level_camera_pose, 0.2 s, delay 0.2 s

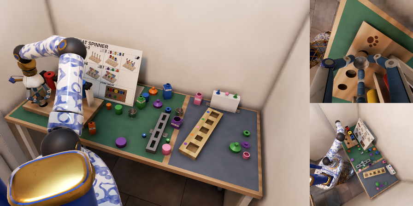R -544 760 882, -1 100 1, 34 -1 94, 36, tips 0 -27 146, 22 12 146, -23 13 146. Base. Camera 838, 3 66 75, 100 -5 0
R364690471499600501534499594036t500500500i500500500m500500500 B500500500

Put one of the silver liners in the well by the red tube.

R364693472499600500534500594022t500505498i492496497m507497498
